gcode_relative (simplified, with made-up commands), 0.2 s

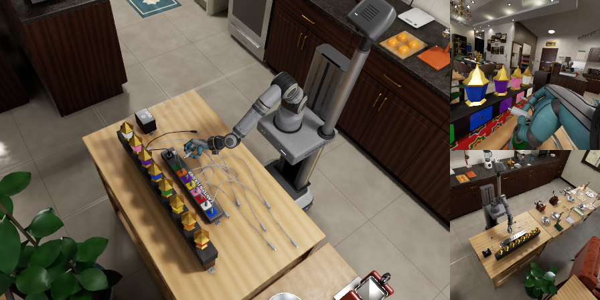R 616 -61 176, 69 -3 -72, 24 -93 27, 3, tips 14 27 90, 15 47 92, 6 38 53. Base. Camera 1067 743 1444, -38 -46 -80, -81 58 5

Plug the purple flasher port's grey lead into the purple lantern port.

G91 G1 X22.5 Y-38.4 Z-1.5 A-1.1 B-1.1 C-5.8 S0.0
M100 (thumb) 0.0 1.1 -0.7
M100 (index) 0.5 -1.1 -0.5
